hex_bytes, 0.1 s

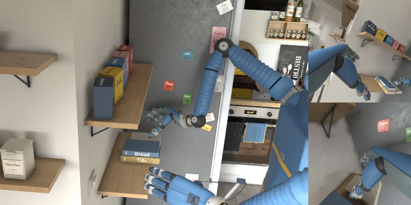R 17 875 1751, -80 59 3, -15 -26 95, 136, tips 26 -7 199, 37 155 200, 7 155 200, -22 156 194. L 112 767 1065, -21 42 88, 93 37 5, 154, tips 26 17 196, 37 -167 199, 7 -168 200, -22 -169 194. Camera 992, 2 38 92, 100 -5 0

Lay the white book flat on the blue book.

7B07E687980080080026E8018138018007E28018007E88007FE7EC800800800801800800800000800800800800800800800800800800800800
